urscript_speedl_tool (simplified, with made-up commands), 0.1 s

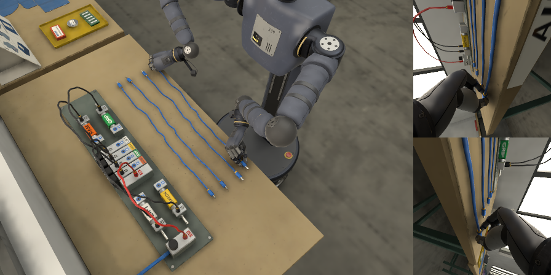R -228 1139 1114, -55 60 59, -74 -2 -67, 1, tips 14 35 124, 16 58 126, 6 44 68, -10 40 60, -21 40 55. L 157 1139 603, 44 60 -66, 82 2 57, 1, tips 15 -35 125, 16 -58 126, 6 -44 68, -10 -40 60, -21 -40 54. Base. Camera 1155, 1 85 53, 100 -2 0

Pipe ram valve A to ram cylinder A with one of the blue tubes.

right: speedl(in_tool([-0.007, -0.001, -0.006, 0.00, 0.00, 0.00]), a=5)
right: rq_move(255)
right: set_thumb([0.000, 0.000, 0.000])
right: set_index([0.000, -0.009, -0.005])
right: set_middle([0.000, 0.000, 0.000])
right: set_ring([0.000, 0.000, 0.000])
right: set_little([0.000, 0.000, 0.000])
left: speedl(in_tool([-0.009, 0.001, -0.006, 0.00, 0.00, 0.00]), a=5)
left: rq_move(255)
left: set_thumb([0.001, -0.013, -0.005])
left: set_index([0.000, 0.000, 0.000])
left: set_middle([0.000, -0.001, -0.013])
left: set_ring([0.000, 0.000, 0.000])
left: set_little([-0.003, -0.009, -0.010])
set_base([0.000, 0.000, 0.00])
